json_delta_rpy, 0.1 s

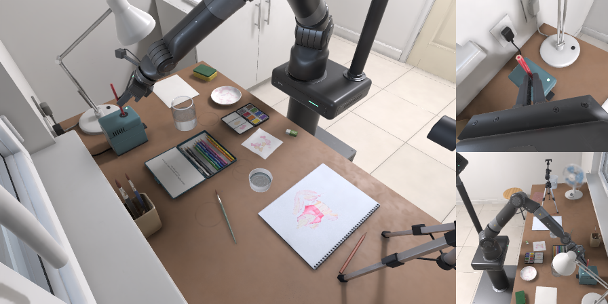R 774 -173 184, 58 -45 -68, -62 -79 -1, 7. Camera 962 636 754, -40 -53 -74, -78 63 -3

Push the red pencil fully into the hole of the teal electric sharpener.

{"arm": {"position": {"x": -0.2, "y": 0.0, "z": 2.5}, "rotation": {"roll": -0.1, "pitch": 0.2, "yaw": 0.0}, "grip": 0.25}}
